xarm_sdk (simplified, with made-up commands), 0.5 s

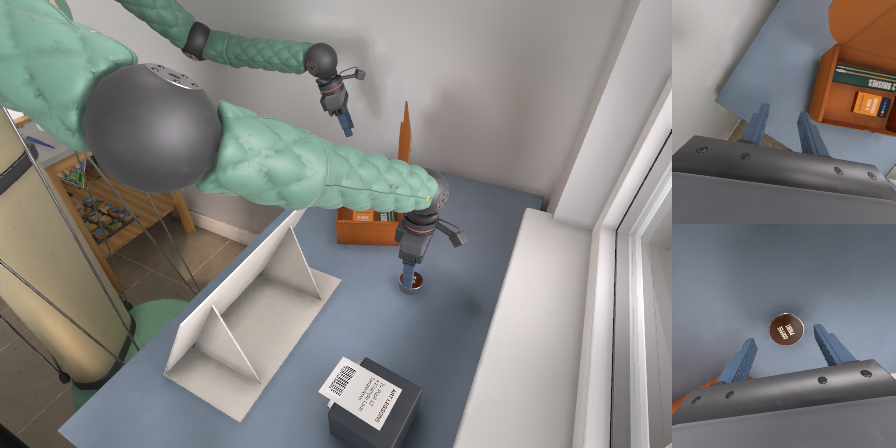R 867 -218 56, -1 0 -100, -45 -89 1, 80. L 755 260 162, 34 -5 -94, -14 -99 0, 41. Base. Camera 695 -821 700, 1 77 -64, 100 -4 -4
right.set_servo_cartesian([866.9, -218.0, 55.7, 179.7, 0.4, -27.0])
right.set_gripper_position(619)
left.set_servo_cartesian([755.0, 260.3, 162.4, 179.9, -20.2, -8.2])
left.set_gripper_position(313)
base.move(0.0, 0.0, 0.0)

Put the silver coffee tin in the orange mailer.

right.set_servo_cartesian([866.6, -217.5, 49.1, 179.8, 0.2, -26.9])
left.set_servo_cartesian([755.1, 260.3, 162.3, 180.0, -20.1, -8.2])
